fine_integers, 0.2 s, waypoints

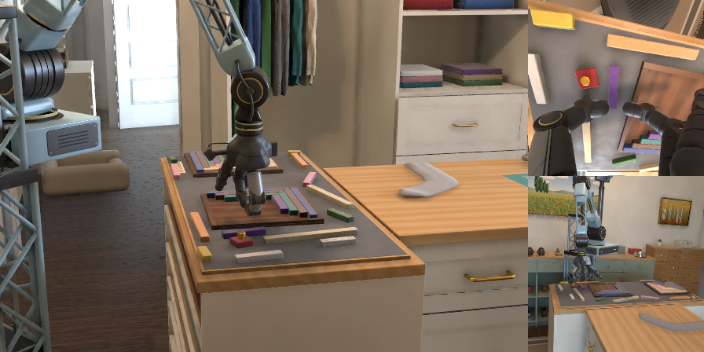R 297 -457 72, 4 7 -100, 54 84 8, 21, tips 0 -23 158, 30 125 157, 0 21 160, -30 124 157. Base. Camera -916 -1480 575, 75 60 -26, 63 -78 0
29690,-45678,7231,8789,29926,1216,2067,0,-2323,15800,3034,12483,15676,0,2074,15993,-3034,12396,15724,0,0,0

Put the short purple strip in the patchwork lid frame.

29733,-45902,4768,8808,29926,1228,2039,0,-2385,15800,3034,12461,15753,0,2033,15988,-3034,12348,15766,-2,0,-3
